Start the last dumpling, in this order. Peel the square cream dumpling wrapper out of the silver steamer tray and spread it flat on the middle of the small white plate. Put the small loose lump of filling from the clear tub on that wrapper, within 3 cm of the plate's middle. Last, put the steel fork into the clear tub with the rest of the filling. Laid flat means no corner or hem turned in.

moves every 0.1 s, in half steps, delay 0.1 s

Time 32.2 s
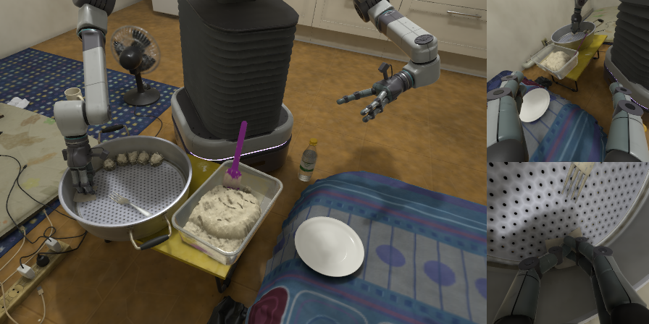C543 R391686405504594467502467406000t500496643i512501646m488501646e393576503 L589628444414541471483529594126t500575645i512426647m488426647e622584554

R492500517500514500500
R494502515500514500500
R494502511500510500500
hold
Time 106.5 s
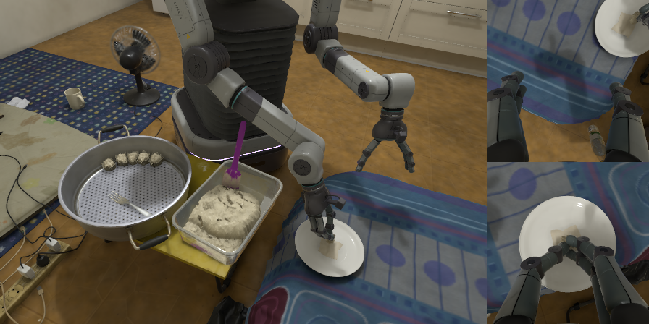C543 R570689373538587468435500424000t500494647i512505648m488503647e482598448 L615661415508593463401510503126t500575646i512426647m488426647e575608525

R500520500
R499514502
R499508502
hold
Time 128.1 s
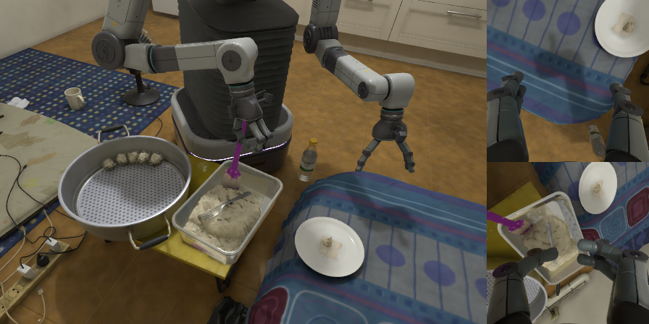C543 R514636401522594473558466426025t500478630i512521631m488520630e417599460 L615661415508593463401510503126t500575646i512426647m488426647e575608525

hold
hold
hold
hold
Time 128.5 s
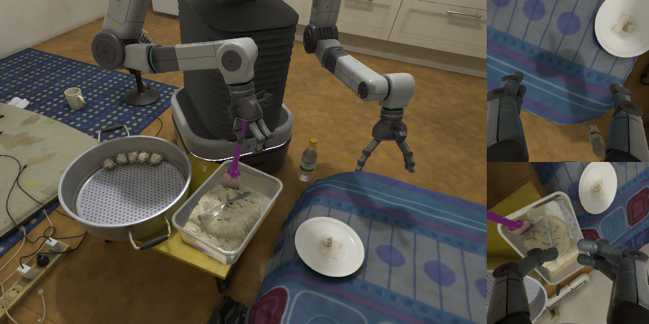C543 R514636401522594474558466426025t500478630i512521631m488520630e417598460 L615661415508593463401510503126t500575646i512426647m488426647e575608525

hold
hold
hold
hold
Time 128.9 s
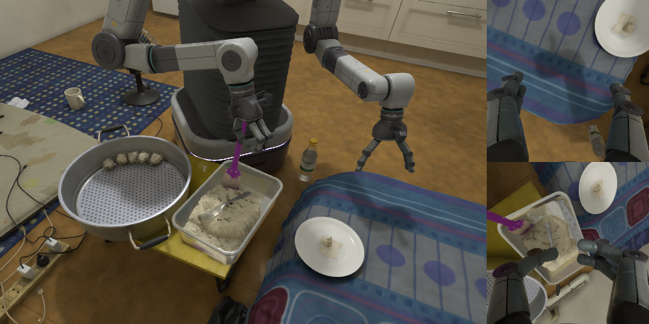C543 R514636401522594474558466426025t500478630i512521631m488520630e417598460 L615661415508593463401510503126t500575646i512426647m488426647e575608525

done
